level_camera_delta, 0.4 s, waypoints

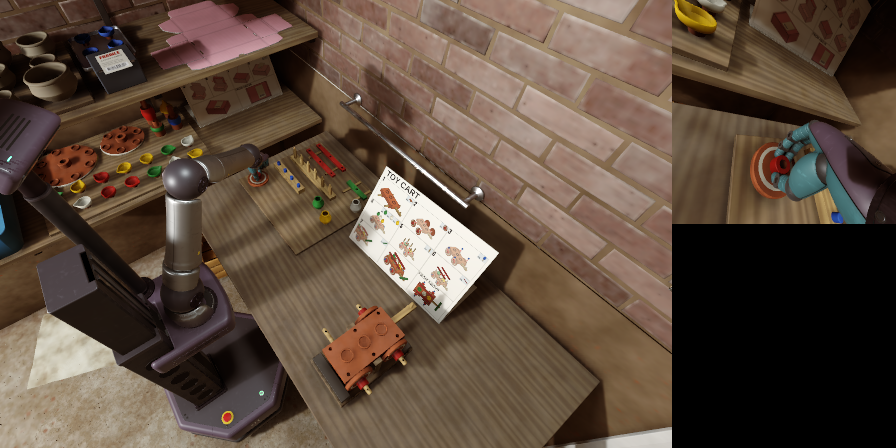R -318 1016 977, 0 100 -1, -9 1 100, 19, tips 15 28 124, 25 62 126, 6 63 125, -10 41 57, -21 41 52. Base. Camera 1865, 0 81 59, 100 1 0

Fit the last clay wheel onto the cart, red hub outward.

R530468437481499486486t504528489i497486495m500487495r500502498l500501499 B500499500
